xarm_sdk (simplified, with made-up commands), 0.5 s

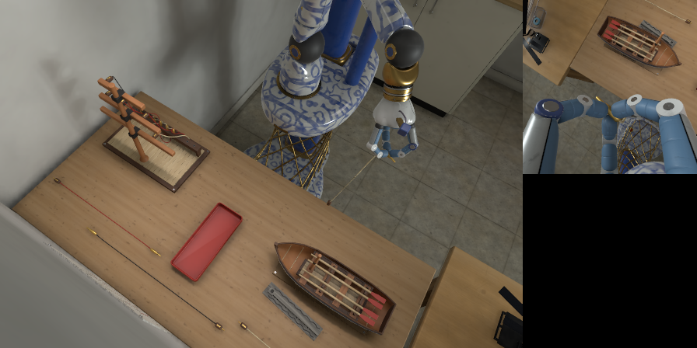R 344 377 411, 32 35 -88, 5 -93 -35, 7, tips 0 -11 132, 10 5 132, -10 5 132. Base. Camera 913 340 1152, -42 -22 -88, -55 83 6
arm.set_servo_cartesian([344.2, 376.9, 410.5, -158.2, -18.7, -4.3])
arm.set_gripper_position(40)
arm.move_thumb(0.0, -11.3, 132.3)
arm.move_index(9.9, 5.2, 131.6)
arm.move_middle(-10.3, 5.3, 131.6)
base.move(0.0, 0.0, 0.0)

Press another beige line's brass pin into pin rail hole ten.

arm.set_servo_cartesian([343.5, 376.5, 410.2, -158.1, -18.8, -4.3])
arm.set_gripper_position(0)
arm.move_thumb(0.0, -12.2, 132.3)
arm.move_index(3.9, 4.2, 127.6)
arm.move_middle(-4.3, 4.2, 128.6)
base.move(-76.2, -71.8, 0.1)
